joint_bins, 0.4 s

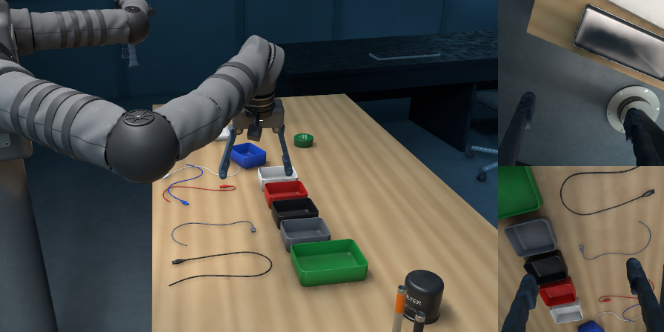R joints 77 58 -72 103 125 -106 4, 532 -282 180, 6 21 -98, -96 29 0, 124. L joints 86 3 76 87 47 131 44, 441 615 226, 0 0 -100, 0 -100 0, 124. Camera 139 -1207 656, 34 84 -42, 92 -38 -1

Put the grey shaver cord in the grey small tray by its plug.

95 122 133 122 95 168 104 119 128 128 128 128 128 128 128 255
